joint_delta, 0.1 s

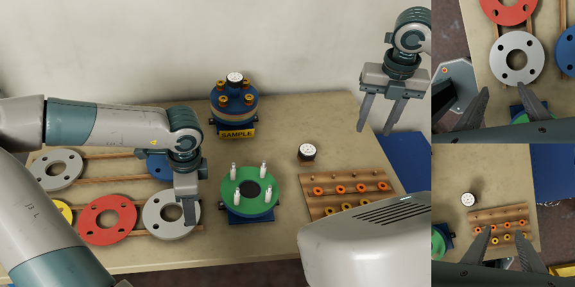R joints 118 53 -102 110 -71 95 -101, 538 -302 1062, 0 0 -100, -39 -92 0, 51. L joints 119 38 -116 129 -76 70 -10, 458 160 953, 0 0 -100, 100 -8 0, 62. Torso joints 641. Camera -33 176 1688, 68 -11 -73, -17 -99 -1

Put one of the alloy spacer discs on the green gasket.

L465559452520423486476500
